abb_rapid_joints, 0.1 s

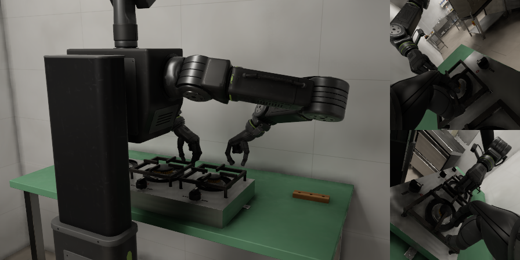R joints 57 79 -79 127 101 -51 -54, 342 -216 146, 0 0 -100, 1 100 0, 24, tips 12 21 104, 20 57 105, 5 58 106, -8 34 56, -18 33 50. L joints 64 31 -91 128 57 -55 9, 299 -53 144, 0 0 -100, 0 100 0, 24, tips 13 -21 105, 19 -58 106, 5 -58 105, -9 -34 55, -18 -33 50. Torso joints 785. Base. Camera -733 -644 521, 86 47 -22, 48 -88 -1
T_ROB_R: MoveAbsJ [56.9,78.5,-79.1,126.7,101.2,-50.7,-53.7], vmax, fine, tool0;
T_ROB_R: g_MoveTo 24.4;
T_ROB_R: Set_thumb [12.0,20.7,104.3];
T_ROB_R: Set_index [19.7,57.5,105.2];
T_ROB_R: Set_middle [5.2,57.9,105.6];
T_ROB_R: Set_ring [-8.5,34.0,55.7];
T_ROB_R: Set_little [-17.6,33.2,50.0];
T_ROB_L: MoveAbsJ [64.0,30.7,-91.4,128.5,57.4,-55.4,9.2], vmax, fine, tool0;
T_ROB_L: g_MoveTo 24.4;
T_ROB_L: Set_thumb [12.7,-20.9,104.6];
T_ROB_L: Set_index [19.4,-57.9,105.8];
T_ROB_L: Set_middle [5.2,-57.7,104.9];
T_ROB_L: Set_ring [-8.7,-34.0,55.3];
T_ROB_L: Set_little [-17.7,-33.2,49.9];
Set_torso [784.8];
Set_base [0.0,0.0,0.0];

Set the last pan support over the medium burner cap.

T_ROB_R: MoveAbsJ [57.2,78.0,-79.1,127.3,100.1,-50.9,-52.2], vmax, fine, tool0;
T_ROB_R: g_MoveTo 24.6;
T_ROB_R: Set_thumb [12.1,20.6,104.4];
T_ROB_R: Set_index [19.6,57.5,105.2];
T_ROB_R: Set_middle [6.1,58.2,105.5];
T_ROB_R: Set_little [-18.3,33.3,49.3];
T_ROB_L: MoveAbsJ [63.9,31.8,-91.4,129.3,57.4,-55.0,8.9], vmax, fine, tool0;
T_ROB_L: Set_thumb [12.8,-20.3,104.6];
T_ROB_L: Set_index [19.4,-58.0,105.8];
T_ROB_L: Set_middle [5.2,-57.8,104.9];
T_ROB_L: Set_ring [-8.9,-34.1,54.7];
T_ROB_L: Set_little [-17.4,-33.3,50.1];
Set_base [-4.8,27.1,0.0];
